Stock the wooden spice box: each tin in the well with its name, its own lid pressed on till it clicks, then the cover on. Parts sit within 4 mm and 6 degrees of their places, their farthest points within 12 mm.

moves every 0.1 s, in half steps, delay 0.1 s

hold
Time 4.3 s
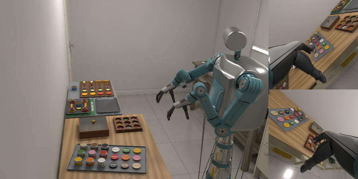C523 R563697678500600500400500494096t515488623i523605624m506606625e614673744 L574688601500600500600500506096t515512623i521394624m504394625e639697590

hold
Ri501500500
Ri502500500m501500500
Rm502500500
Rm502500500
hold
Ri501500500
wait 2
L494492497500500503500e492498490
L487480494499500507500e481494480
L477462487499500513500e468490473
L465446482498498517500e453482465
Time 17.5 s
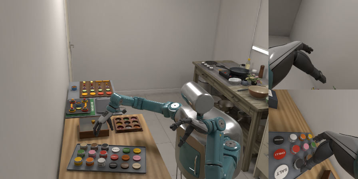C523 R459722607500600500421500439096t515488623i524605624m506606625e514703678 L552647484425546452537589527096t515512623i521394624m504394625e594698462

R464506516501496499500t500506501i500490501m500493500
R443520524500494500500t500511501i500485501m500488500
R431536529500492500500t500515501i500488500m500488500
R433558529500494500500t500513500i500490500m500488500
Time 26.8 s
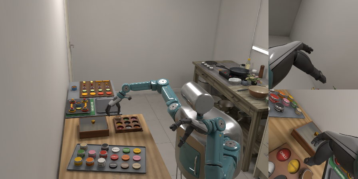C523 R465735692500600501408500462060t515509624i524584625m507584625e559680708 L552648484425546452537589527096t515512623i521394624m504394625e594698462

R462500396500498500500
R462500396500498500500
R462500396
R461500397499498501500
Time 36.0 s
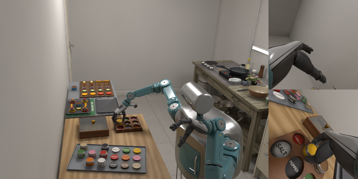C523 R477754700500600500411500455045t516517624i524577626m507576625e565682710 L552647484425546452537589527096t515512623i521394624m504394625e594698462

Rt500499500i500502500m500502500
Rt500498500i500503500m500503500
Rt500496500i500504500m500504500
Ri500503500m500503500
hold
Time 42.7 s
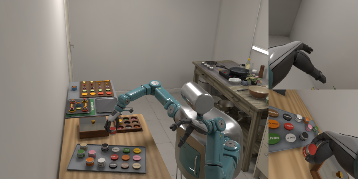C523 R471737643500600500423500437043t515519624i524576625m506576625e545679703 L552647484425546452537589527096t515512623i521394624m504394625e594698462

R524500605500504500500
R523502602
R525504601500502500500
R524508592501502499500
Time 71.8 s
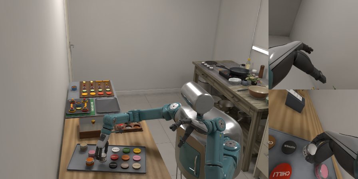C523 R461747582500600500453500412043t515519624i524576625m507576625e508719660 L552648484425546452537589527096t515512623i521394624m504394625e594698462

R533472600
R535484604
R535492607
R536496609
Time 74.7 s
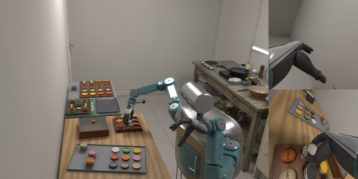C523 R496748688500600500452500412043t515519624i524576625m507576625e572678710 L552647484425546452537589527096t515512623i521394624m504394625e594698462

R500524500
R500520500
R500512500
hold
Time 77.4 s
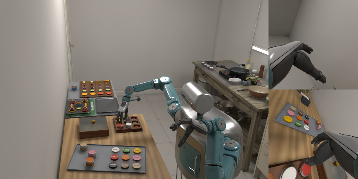C523 R485735668500600501451501413060t515509624i524584626m507585625e561675707 L552648484425546452537589527096t515512623i521394624m504394625e594698462

R443500408
R446500408
R446500408499502501500
R445500409499504501500
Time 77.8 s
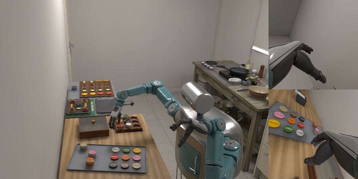C523 R473735649500600501450501414060t515509624i524584626m507585625e545684704 L552647484425546452537589527096t515512623i521394624m504394625e594698462

R445500409
R445500409500504500500
R443500408
R444500406
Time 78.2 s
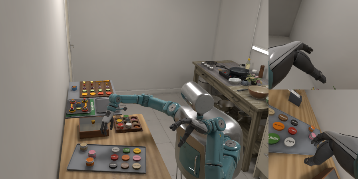C523 R461735630500600500447500415060t515509624i524584626m507585625e526706692 L552647484425546452537589527096t515512623i521394624m504394625e594698462

R444500406500502503500
R446506408
R448514412499502501500
R454524423500502500500
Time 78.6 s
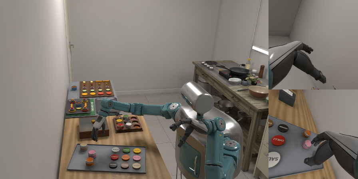C523 R448735608500600500446500416060t515509624i524584626m507585625e509715667 L552647484425546452537589527096t515512623i521394624m504394625e594698462

R465536441
R477540463500502503500
R489536485
R497526494
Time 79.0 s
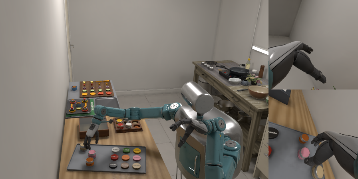C523 R441741597501600500445501417060t515509624i524584626m507585625e507716658 L552648484425546452537589527096t515512623i521394624m504394625e594698462

hold
hold
hold
hold
R500514503t500503500i500499500m500499500
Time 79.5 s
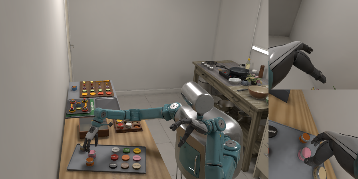C523 R441745596500600500445500417060t515509624i524584626m507585625e507718658 L552647484425546452537589527096t515512623i521394624m504394625e594698462

R501528501t501507500i499497500m500497500
R501538501t500503500i500499500m500499500
R500540500t500499500m500499500
R500534500i500501500
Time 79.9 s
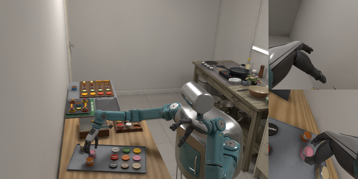C523 R441750597500600500445500417054t515514624i524582626m507583625e508720659 L552648484425546452537589527096t515512623i521394624m504394625e594698462

R500526500
hold
R500504500
hold
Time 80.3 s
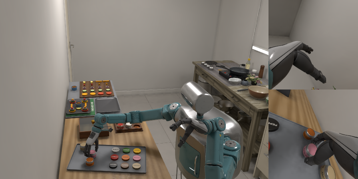C523 R441755597500600500445500417057t515511624i524583626m507583625e509722659 L552647484425546452537589527096t515512623i521394624m504394625e594698462

Rt500506500i500495500m500494500
Rt500511500i500489500m500489500
Rt500512500i500488500m500488500
Rt500502500i500499500m500499500
Rt501509498i499499499m499498498
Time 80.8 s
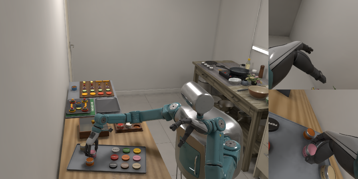C523 R441755597500600500445500417045t515516625i524575626m507575626e509722659 L552647484425546452537589527096t515512623i521394624m504394625e594698462

Rt501517496i499496498m499495497
Rt501520496i499492498m499492497
Rt501519496i499489498m500489497
R501488501m500489498e497490506
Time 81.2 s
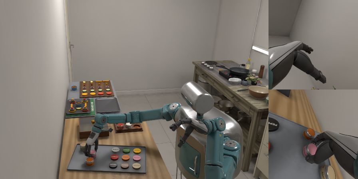C523 R441755597500600500445500417043t515519624i524577625m506577625e509722659 L552648484425546452537589527096t515512623i521394624m504394625e594698462

R503468506i499489499
R511450524
R525438547500498500500
R535442572
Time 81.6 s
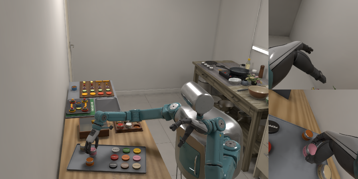C523 R442749599500600500445500417043t515518624i524577625m506576625e509719661 L552648484425546452537589527096t515512623i521394624m504394625e594698462

R544456588
R549474598500498497500
R552484601
R552492604499498499500
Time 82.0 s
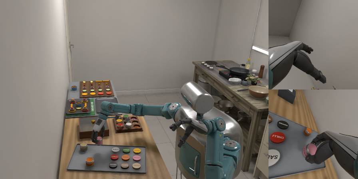C523 R452740619500600500446500416043t515518624i524577625m506576625e519713683 L552647484425546452537589527096t515512623i521394624m504394625e594698462

R552498604500496500500
R553500602
R553500599501498499500
R552498601501498499500e583362545
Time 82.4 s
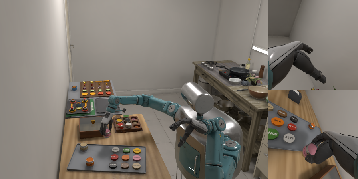C523 R462739638499600500448500415043t515518624i524577625m506576625e532702697 L552647484425546452537589527096t515512623i521394624m504394625e594698462

R550496602
R550496605499498499500
R552500604t500519496
R552500604
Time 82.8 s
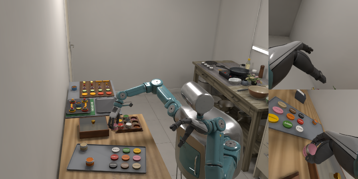C523 R473739659500600500449500414043t515518624i524576625m506576625e549678704 L552648484425546452537589527096t515512623i521394624m504394625e594698462

R553500602500498500500
R552500601
R552500601501498499500
R552500601501496499500e544512511
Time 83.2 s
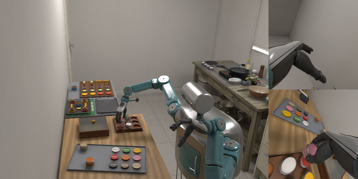C523 R484739681499600499450499414043t515518624i524576625m506576625e562673707 L552647484425546452537589527096t515512623i521394624m504394625e594698462

R552500601e542520511
R552502601e536528511
R552502601501498499500e527526509
R546504593
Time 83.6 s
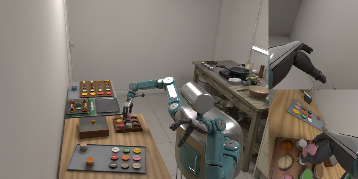C523 R497739705499600499451499413043t515518624i524576625m506576625e573679710 L552647484425546452537589527096t515512623i521394624m504394625e594698462

R541504580501498499500
R530506562e502520504
R521508543e502522504
R511508524e500514503
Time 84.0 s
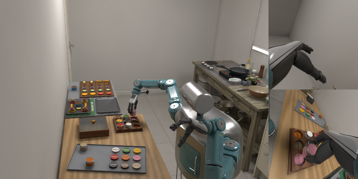C523 R504740719500600499452499412043t515518624i524576625m506576625e574682710 L552647484425546452537589527096t515512623i521394624m504394625e594698462

hold
hold
hold
R499514499
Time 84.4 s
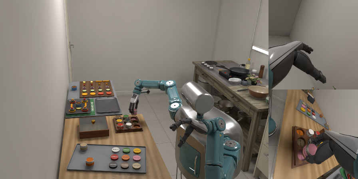C523 R506741722500600500452500412043t515518624i524576625m506576625e574683711 L552648484425546452537589527096t515512623i521394624m504394625e594698462

R499530499
R499540499
R500538500
R500534500
